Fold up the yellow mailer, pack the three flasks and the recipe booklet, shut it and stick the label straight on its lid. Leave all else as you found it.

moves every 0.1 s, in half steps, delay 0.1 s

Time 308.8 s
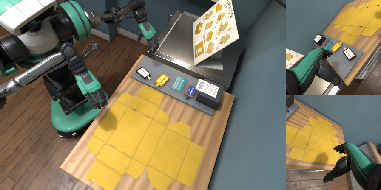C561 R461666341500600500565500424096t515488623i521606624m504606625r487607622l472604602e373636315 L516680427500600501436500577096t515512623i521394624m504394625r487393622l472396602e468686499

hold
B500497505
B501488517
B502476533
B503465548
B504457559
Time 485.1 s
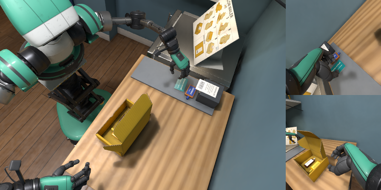C561 R456666268538566565592479467028t515525624i521568625m504568625r488569622l472571609e347665286 L556685382505600498428505569035t515478624i521428625m504427625r488426622l473424609e504670471

L500502500
hold
L502500503500498500500t500504500i500497500m500497500r500497500l500497500
L516506511500490500500
L529512518501484502500i500497500m500496500r500496500l500496500
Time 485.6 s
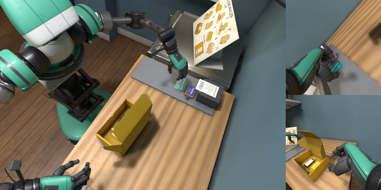C561 R456666268538566565592479467028t515525624i521568625m504568625r488569622l472571609e347665286 L555685382504600499429504571040t515481624i521426625m504426625r488425622l473423609e504670471

L534516522502480503500t500504500i500496500m500496500r500495500l500496500
L536516521503480500500r500497500
L536514521503480500500t500506500i500494500m500495500r500495500l500495500
L534516522501480502500t500503500i500497500m500497500r500498500l500497500
L534516522501480502500t500506500i499494500m500494500r500494500l500495500
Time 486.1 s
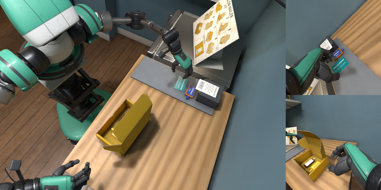C561 R456666268538566565592479467028t515525624i521568625m504568625r488569622l472571609e347665286 L564689387503600501418502557052t515487624i522420625m504420625r488419622l473417609e504670471

L533520520503480500500t500502500i499498500m500498500r500498500l500498500
L530526517503484500500t500507500i500493500m500493500r500493500l500497500
L525538514501488502500t500502500i500498500m500498500r500498500
L518552507501492502500t500507500i500494500m500493500r500493500l500496499
L510558503i500495500r500495500l500495498
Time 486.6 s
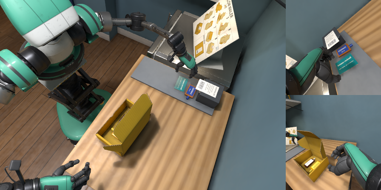C561 R456666268538566565592479467028t515525624i521568625m504568625r488569622l472571609e347665286 L572696392501600503410500544067t515494624i521412625m504412625r488412622l472411609e505672469

L503538500t500505500l500495498
hold
hold
hold
L500510500
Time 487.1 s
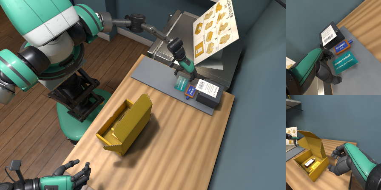C561 R456666268538566565592479467028t515525624i521568625m504568625r488569622l472571609e347665286 L573704393501600504409499542076t515499624i521407625m504408625r488407622l473407608e504674470

L500524500497500500500
L500530500
L499526498498502501500t500496500i500504500m500503500r500502500l500503501
L499516498t500490500i500510500m500509500r500508500l500509501
Lt500487500i500514500m500512500r500512500l500513501
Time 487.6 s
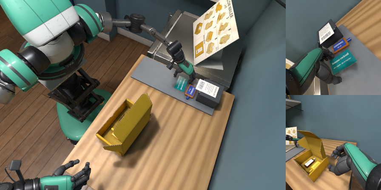C561 R456666268538566565592479467028t515525624i521568625m504568625r488569622l472571609e347665286 L573709392501600502410500543076t515499624i521407625m504408625r488407622l473407608e503676471

Lt500487500i500513500m500512500r500512500l499510500
Lt500490500i500505500m500511500r500511500l499503500
Lt501495500i500503500m500498500r500503500
Lt501488499i500506500m500499500
Lt501481498i500509499m500500499
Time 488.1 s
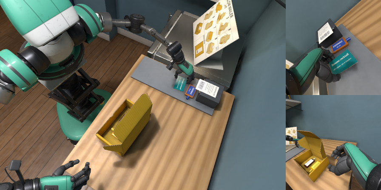C561 R456666268538566565592479467028t515525624i521568625m504568625r488569622l472571609e347665286 L573710392501600502410500543056t515490625i521418625m504418625r488422622l472420610e503676471

Lt501483498m500502499
Lt501482498i500512499m500505499r500503500l500502500
Li499513499
hold
Lr500501500
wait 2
L500486500
L498468501
L495442504
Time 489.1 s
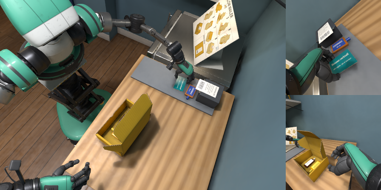C561 R456666268538566565592479467028t515525624i521568625m504568625r488569622l472571609e347665286 L573710392500600502410499543055t515488624i521418625m504418625r487423622l472422610e503676471

L491422504t501489498i500508499m500507500r500502500l500502500e507472500
L484412502500502500500t499509502i501496501m500504501
L483430500i501495501
L489466498
hold
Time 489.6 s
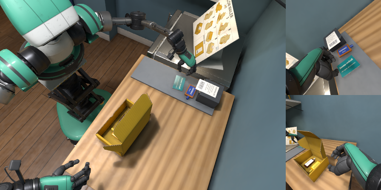C561 R456666268538566565592479467028t515525624i521568625m504568625r488569622l472571609e347665286 L571692393501600502410500544030t516473623i521430625m504426625r488425622l472423610e505670470

hold
L496506491500498500500t500501500i500499500r500499500l500499500
L491514482500496500500t500503500i500497500m500498500r500498500l500497500
L490518477500494500500t500506500i500494500m500494500r500494500l500494500
L493518478500494500500t500502500i500498500m500498500r500498500l500498500
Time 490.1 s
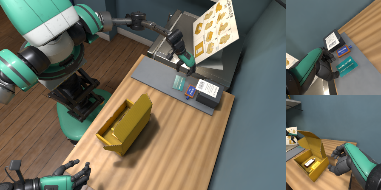C561 R456666268538566565592479467028t515525624i521568625m504568625r488569622l472571609e347665286 L569692391500600502410499543041t515481625i521425625m504425625r487425622l472423610e505670469

L493518478500496500500t500506500i500494500m500494500r500494500l500495500
L492516479499496498500t500502500i500498500m500499500r500498500l500499500
L492516479499494498500t500507500i500493500m500493500r500493500l500493500
L492518479500494500500t500502500i500499500m500499500r500499500l500499499
L493522480500496500500t500507500i500494500m500494500r500494500l500494499
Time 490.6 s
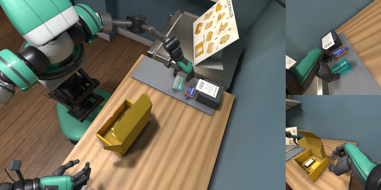C561 R456666268538566565592479467028t515525624i521568625m504568625r488569622l472571609e347665286 L567696385501600501408500539052t515487625i521419625m504419625r487419622l472417610e506673465

L494522485500496500500t500502500i500498500m500498500r500498500l500499499
L496526491t500507500i500493500m500493500r500493500l500493499
L498530494t501502500i500498500m500497500r500497500l500498500
L500534497t501506500i500495500m500494500r500494500l500495499
L500532500
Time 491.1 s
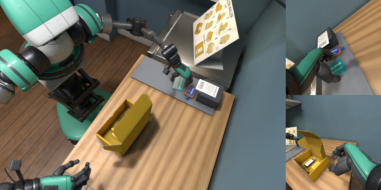C561 R456666268538566565592479467028t515525624i521568625m504568625r488569622l472571609e347665286 L566703381501600501406500535068t515495625i521411625m504411625r487411622l472408608e506676463

L500528500
L498526501t500498500i500504500m500503500r500502500l500503501
L500514500t500492500i500510500m500510500r500509500l500509501
L500504500t500490500i500512500m500512500r500511500l500510501
Lt500490500i500506500m500511500r500511500l500506500
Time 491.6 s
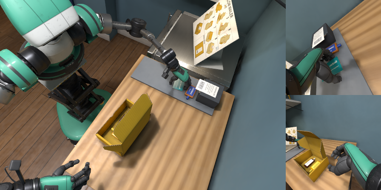C561 R456666268538566565592479467028t515525624i521568625m504568625r488569622l472571609e347665286 L566710381501600501406500535068t515495625i521413625m504412625r487411622l472411609e505678464

Lt500491500i500505500m500505500r500505500l500505500
Lt500501500i500501500m501500500r500506500l500505500
Lt500497500i500503500m501501500r500501499
Lt500492499i499506499m500503499r500501499
Lt500488499r500501500
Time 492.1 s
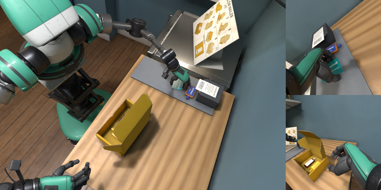C561 R456666268538566565592479467028t515525624i521568625m504568625r488569622l472571609e347665286 L566710381501600501406500535058t516492625i521419625m504418625r487420622l472422609e505678464

L488500497t500489499r500501500
L474500492500504500500t500488499i500508500m500505500l500503500
L462500486500506500500
L454500482500508500500
L447502480500510500500
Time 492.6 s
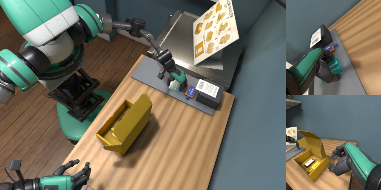C561 R456666268538566565592479467028t515525624i521568625m504568625r488569622l472571609e347665286 L559710378501600501408500538056t515490624i521420626m503419626r487420622l472424609e504678465

L447502480500510500500e499498506
L447502480501508502500
L446502481501508502500
L444502479500510500500
L450502480500510500500
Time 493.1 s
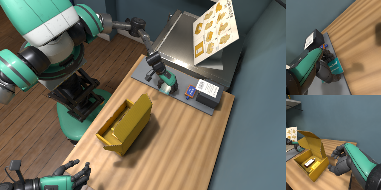C561 R456666268538566565592479467028t515525624i521568625m504568625r488569622l472571609e347665286 L545710373502600501411501546056t515490624i521420626m503419626r487420621l472424609e504679466

L460502483
L472502489t501491499i500506499m500504499
L484502495t500497500i500502500m500501500
Lt500501500i500499500m500499500r500499500l500499500
Lt500501500i500498500m500498500r500498500l500498500
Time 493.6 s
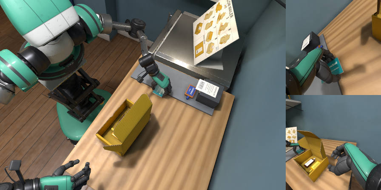C561 R456666268538566565592479467028t515525624i521568625m504568625r488569622l472571609e347665286 L537710370502600501413501549057t515491624i521420626m503419626r487420621l472424609e504680465

Lt500502500i500498500m500498500r500497500l500497500
Lt500502500i500498500m500497500r500497500l500497500
Lt500505500i500494500m500492500r500493500l500493500
Li500493500m501490500r500492500l500487500
L502500499t501502500m501490500
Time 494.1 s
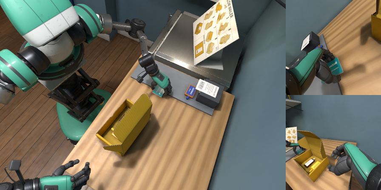C561 R456666268538566565592479467028t515525624i521568625m504568625r488569622l472571609e347665286 L537710370502600501413501549065t514495624i521414626m503415625r487414621l472418609e504680465

L500500497503500500500m501496500
L498500497511500494500m500501500l500498500
L495504494520500487500
L495508494525500486500m500502500
L496512495525500486500t500496500i500502500m500503500r500503500l500502501
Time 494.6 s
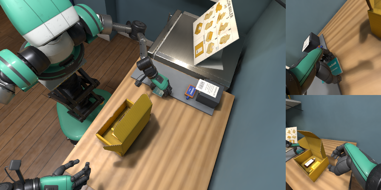C561 R456666268538566565592479467028t515525624i521568625m504568625r488569622l472571609e347665286 L537711369507599512413501549071t515496624i521411626m504409625r487410621l472409609e505681461

L498508497516500491500t500490500i500507500m500508500r500509500l500507500
L499502498t500487500i500511500m500512500r500512500l500511500
Li500511500m500512500r500511500l500510500
Lt500497500i500499500m500499500r500501500l500501500
Lt500488499i500500499m500498499r501501500
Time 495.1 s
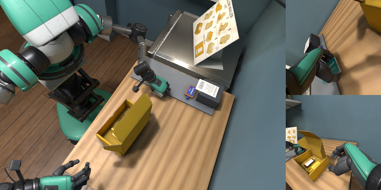C561 R456666268538566565592479467028t515525624i521568625m504568625r488569622l472571609e347665286 L537713369512597521413501549055t516490624i521420626m504419626r487420622l473421609e506681455

Lt500481498i500503499m500500499r501501500
Li500507499m500503499
Lt499483498i500510500m500507500l500502500
Li500511500
hold
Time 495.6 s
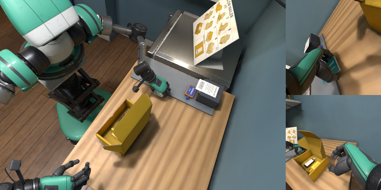C561 R456666268538566565592479467028t515525624i521568625m504568625r488569622l472571609e347665286 L536713369512597521413501549054t516486624i521418625m504417625r487417622l473419609e506681455

L500492500t499482497i500509499
L498484501
L498476501
L498472501
L497460502
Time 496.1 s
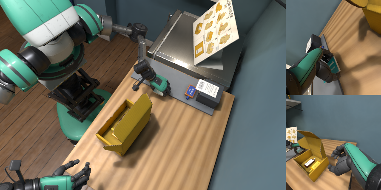C561 R456666268538566565592479467028t515525624i521568625m504568625r488569622l472571609e347665286 L536709369512597520413501549054t516486624i521418625m504417626r488417622l473420609e506680455

L495448504
L495440504e508474491
L495444504
L497466502
hold
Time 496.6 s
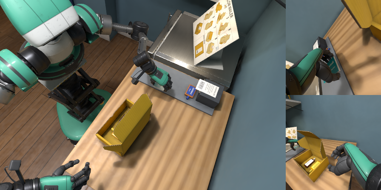C561 R456666268538566565592479467028t515525624i521568625m504568625r488569622l472571609e347665286 L536697370513597520413501549054t516486624i521418625m504417626r488417622l473420609e508675453

L500498500
hold
L496496501500504500500
L474478509500520500500
L450462517500538500500
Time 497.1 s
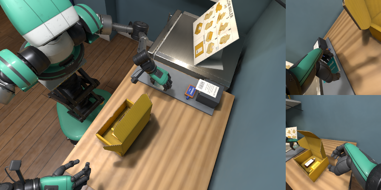C561 R456666268538566565592479467028t515525624i521568625m504568625r488569622l472571609e347665286 L534695370513597520414500552054t516486624i521418625m504417626r488417622l473420609e508675453

L442458519500548500500
L444466512500550500500
L448474504501550502500
L450482497501550502500
L454490492500550500500e494492522
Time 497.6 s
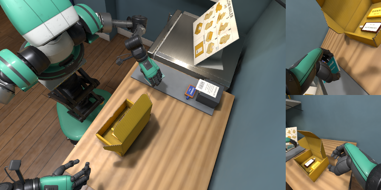C561 R456666268538566565592479467028t515525624i521568625m504568625r488569622l472571609e347665286 L520685373521597513445501584054t516486624i521418625m504417626r488417622l473420609e506672464

L454494489500550500500e494494519
L455496486500550500500e496498511
L455498484501550502500
L456500478500550503500m501507499r500503499
L455500474498550501500
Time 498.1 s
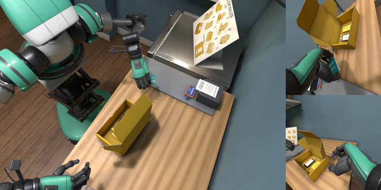C561 R456666268538566565592479467028t515525624i521568625m504568625r488569622l472571609e347665286 L508684369524597503489500599054t516486624i521418625m504417626r488417622l473420609e505671467

L453500468500548500500
L450498460500548500500
L445500444500546500500
L443502430501544502500
L443502420501538502500
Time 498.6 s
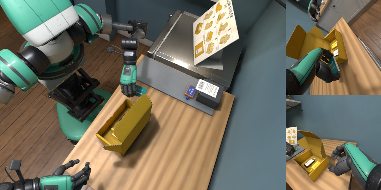C561 R456666268538566565592479467028t515525624i521568625m504568625r488569622l472571609e347665286 L494685356523597492533500594053t515486624i522419625m505417626r487418621l473420609e507675457

L445502414500534500500
L450502410497530500500
L459504408498524501500
L474506405498514501500e487488412
L487508400t501483498i499508500m500508498r500502500
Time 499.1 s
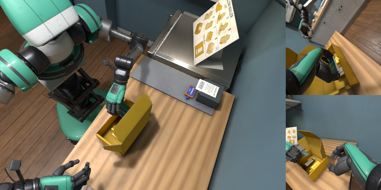C561 R456666268538566565592479467028t515525624i521568625m504568625r488569622l472571609e347665286 L481686332519597486558500581053t515486624i522419625m505417626r487419621l473420609e507676430

L496510398
L496508405
L498504441t501484497i500509499m500508499r500502500l500502500
L501502482t499510502i500499500m499501501r500503501
hold
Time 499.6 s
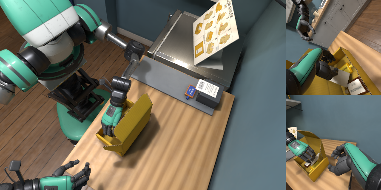C561 R456666268538566565592479467028t515525624i521568625m504568625r488569622l472571609e347665286 L479688310519597486559500581026t516468622i521429625m504425624r487422621l473421609e501673410

Lm500499501
hold
hold
L516496541t500504500i500497500m500497500r500497500l500497500
L533492580t500502500i500498500m500498500r500498500l500498500
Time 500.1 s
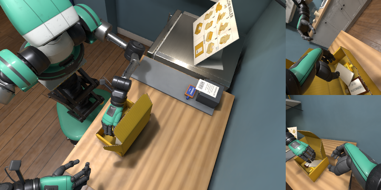C561 R456666268538566565592479467028t515525624i521568625m504568625r488569622l472571609e347665286 L480688311519597485559501581042t515482625i521425625m504424625r487424622l473422609e501673410

L542490599t500506500i500494500m500494500r500494500l500494500
L542490599t500502500i500498500m500498500r500499500l500498500
L540492593t500507500i500493500m500494500r500494500l500494500
L540492587503498500500t500502500i500498500m500499500r500499500l500499500
L540494583503494500500t500507500i500493500m500494500r500493500l500494499
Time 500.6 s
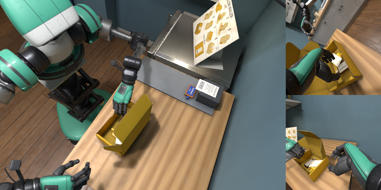C561 R456666268538566565592479467028t515525624i521568625m504568625r488569622l472571609e347665286 L491685336519597484559501581055t515488625i521418625m504418625r487418622l473415610e507676432

L540494580503494500500t500502500i500498500m500498500r500498500l500498500e506494581
L542494579502494499500t500507500i500493500m500493500r500493500l500494499
L545494576502492499500t500503500i500498500m500497500r500497500l500498500
L551494572500492500500t500508500i500493500m500492500r500492499l500494498
L560498567500494500500t500503500i500497500m500497500r500497499l500498499
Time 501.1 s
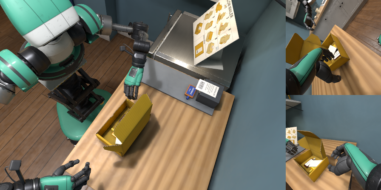C561 R456666268538566565592479467028t515525624i521568625m504568625r488569622l472571609e347665286 L503684357521597486553501585068t515495625i521412625m504412625r487411622l473409609e508676454

L573502558502496499500t500508500i500492500m500492500r500492500l500494497
L586504545500496497500t500504500i500496500m500496500r500497500l500497499
L596506531t500507500i500493500m500493500r500493500l500494498
L597508520498498497500i500496500m500496500r500496500l500497499
L600510513t501504499i500496500m500495500r500495500l500496498
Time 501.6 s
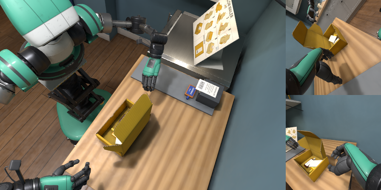C561 R456666268538566565592479467028t515525624i521568625m504568625r488569622l472571609e347665286 L525685370523596486550501587087t514505625i521402625m504402626r487402622l473402606e505674466

L600512510499500496500t501503499i500497500m500496500r500496500l499496498
L599512508498500494500i500497500e508492474
L599512508498500494500t500503500m500497500r500497500l500498499e510488470
L600510510498500494500t500503500i500498500m500497500r500497500l500498499
L599512508498500494500
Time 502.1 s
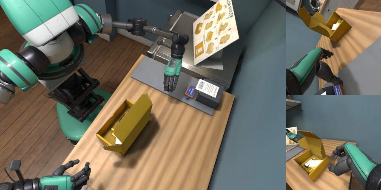C561 R456666268538566565592479467028t515525624i521568625m504568625r488569622l472571609e347665286 L553689373526595485550500587096t515509624i521398625m504397626r487396622l472398603e507673460

L602510506496500495500t500503499i500497499m500497500r500497500l500498499
L595510506496500495500
L556504505
L518500501
hold
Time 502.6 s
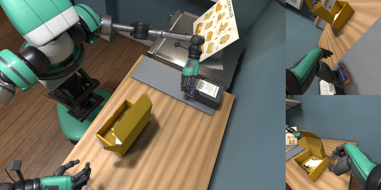C561 R456666268538566565592479467028t515525624i521568625m504568625r488569622l472571609e347665286 L574691375528594482550501586096t515513623i521394624m504394626r487393622l472396602e510668446

L498498501500498497500
hold
L500500500
hold
Lt500503499i500496498m500498499
Lt499510495i500487493m500492495r500496498l500498499
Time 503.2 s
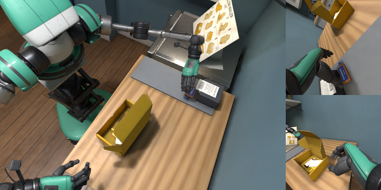C561 R456666268538566565592479467028t515525624i521568625m504568625r488569622l472571609e347665286 L574691375530594483549500587096t515513623i521394624m504394626r487393622l472396602e510668447

Lt499517490i500480487m500484489r500489493l499493495
Lt502518487i500479485m500482487r500481486l498485488
Lt500513489i500487489m500488491r501485489l498484485
Lt500508492i500493493m500491492
Lr500493494
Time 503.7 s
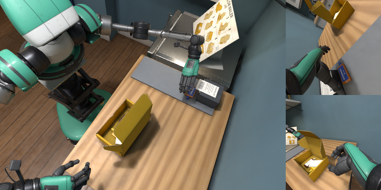C561 R456666268538566565592479467028t515525624i521568625m504568625r488569622l472571609e347665286 L574691375530594483550500587096t515534609i521372609m504374612r488375609l471381591e510668447

Lm500496497l499496496
L500502500t500497502i500503502m500502502r499500500l499498497
L508512497499500498500t500498502i500503502m500500501r500503502
L514524492498500497500t500496503i500504502m500501500r500506505l501501502
L516530491496500495500t500497504i500504504m500504504r500503503
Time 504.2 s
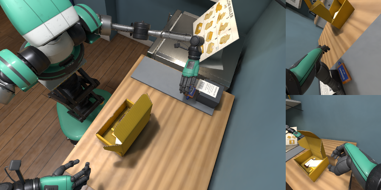C561 R456666268538566565592479467028t515525624i521568625m504568625r488569622l472571609e347665286 L575692375530594483550500587096t515534608i521372609m504372610r487372607l471379589e510668446

L517530492498500494500t500497504r500504504l501503503
L517528492498500494500t500497503i500503503m500504504r500505504
L517530492496500495500t500494504i500506504m500506504r500505504l501503503
L517530492496500495500t500496502i500506504m500506504r500505504l500504504
L516530491498500494500t500495503i500505504m500505504r500505504l500505504
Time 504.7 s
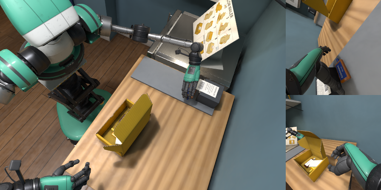C561 R456666268538566565592479467028t515525624i521568625m504568625r488569622l472571609e347665286 L580702372535592480550500587096t515528614i521379615m504378615r487379613l472383593e510671443

L512526493t500493504i500504503m500505503r500505503
L511524494t500492505i500505503m500505503r500505503l500504503
L511522494t500495503i500505503m500505503
L509520496i500507504m500506504r500505503l500504503
L505512496t500494503i500510505m500510505r500509504l500508506
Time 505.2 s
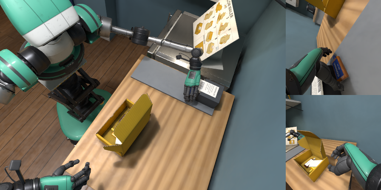C561 R456666268538566565592479467028t515525624i521568625m504568625r488569622l472571609e347665286 L584709370537591479550500587096t515519619i521387620m504386621r487386618l472389598e509672439

Lt500492504i500511505m500511504r500512503l500510507
Lt500492504i500510503m500511502r500512502l500509506
Lt500491503i500508502m500510501r500506500l501508504
Lt500498500i500507500m500506500r500505500l500503502
Lt501502499i500501500m500506500r500505500l500502501
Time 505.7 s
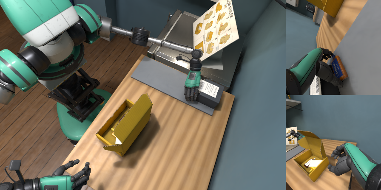C561 R456666268538566565592479467028t515525624i521568625m504568625r488569622l472571609e347665286 L584710370537591480550499587096t514511623i521399625m504402625r487401621l473404606e509672438

L500500500t501497501i500504501m500499500r500505500l500501501
L498500501t500490503i500504501m500500501
L489498506t500486504i500507502m500500501
L478500511
L471500514t502486503i500512501m500505499r500504500l500503501
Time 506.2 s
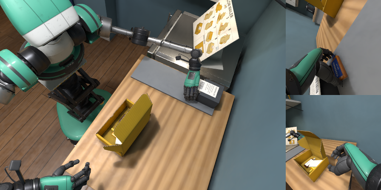C561 R456666268538566565592479467028t515525624i521568625m504568625r488569622l472571609e347665286 L583710371537591480550499587093t514510624i521399625m504404626r488406621l473405607e509673439

L468500517t502488503i500514501
L465500516e491516554
L465500516i499512502m500501500
L465500516
L466500515t502490503i499508502
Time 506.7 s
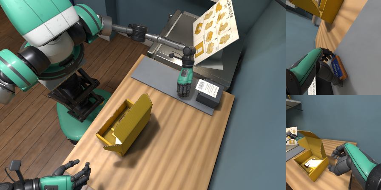C561 R456666268538566565592479467028t515525624i521568625m504568625r488569622l472571609e347665286 L574710375537591480550499587091t514511623i522400624m504408625r488410621l473408608e507678453

L478500511t500497501i500504501
Lt500501500i500501500m500499500r500499500l500499500
Lt500502500i501500500m500498500r500498500l500498500
Lt500502499i500499500m500497500r500497500
Lt500503499i500498500m500497500r500497500l500498499
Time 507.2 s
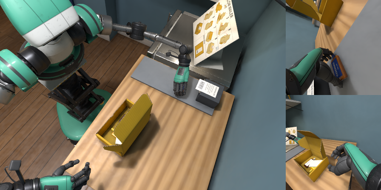C561 R456666268538566565592479467028t515525624i521568625m504568625r488569622l472571609e347665286 L570710377537591479550500587094t513512623i522398624m504407625r488409621l473407608e506680459

L500496500t501506497i500494499m500493500r500493500l500494497
L500474500t501510494i500490496m500483497r500486499l499487494
L498450501500496500500t501501499i500499500m500491500r500489500l499489495
L497442502498486501500t501503498i499498499m500491499r500488498l499490494
L495448504498474504500l499493496
